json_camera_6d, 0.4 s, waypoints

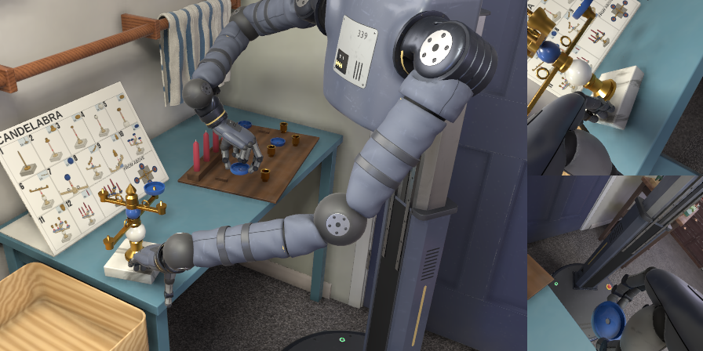R -60 -25 1486, -3 87 49, 99 10 -12, 45, tips 15 16 124, 24 75 125, 6 75 125, -10 42 56, -22 42 51. L -236 240 1287, -20 80 56, 51 58 -64, 96, tips 15 12 123, 21 -106 124, 4 -106 126, -13 -107 122, -28 -104 102. Base. Camera 882, 3 -87 -49
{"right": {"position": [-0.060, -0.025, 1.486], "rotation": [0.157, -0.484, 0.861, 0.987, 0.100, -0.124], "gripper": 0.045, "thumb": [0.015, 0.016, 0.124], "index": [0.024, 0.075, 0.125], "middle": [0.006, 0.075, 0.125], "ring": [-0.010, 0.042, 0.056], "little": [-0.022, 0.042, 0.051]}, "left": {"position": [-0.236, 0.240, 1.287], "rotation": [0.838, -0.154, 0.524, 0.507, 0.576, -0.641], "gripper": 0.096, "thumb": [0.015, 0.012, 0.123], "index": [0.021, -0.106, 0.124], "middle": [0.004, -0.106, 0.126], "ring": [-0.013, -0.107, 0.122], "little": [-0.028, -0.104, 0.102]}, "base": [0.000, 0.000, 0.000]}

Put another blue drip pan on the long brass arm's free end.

{"right": {"position": [-0.132, -0.010, 1.382], "rotation": [0.489, -0.420, 0.765, 0.872, 0.266, -0.411], "gripper": 0.030, "thumb": [0.015, 0.027, 0.123], "index": [0.024, 0.069, 0.125], "middle": [0.006, 0.069, 0.124], "ring": [-0.010, 0.042, 0.056], "little": [-0.021, 0.042, 0.052]}, "left": {"position": [-0.235, 0.244, 1.289], "rotation": [0.840, -0.157, 0.519, 0.507, 0.565, -0.651], "gripper": 0.096, "thumb": [0.015, 0.012, 0.123], "index": [0.022, -0.106, 0.124], "middle": [0.004, -0.103, 0.126], "ring": [-0.013, -0.107, 0.122], "little": [-0.028, -0.104, 0.102]}, "base": [0.000, 0.000, 0.000]}
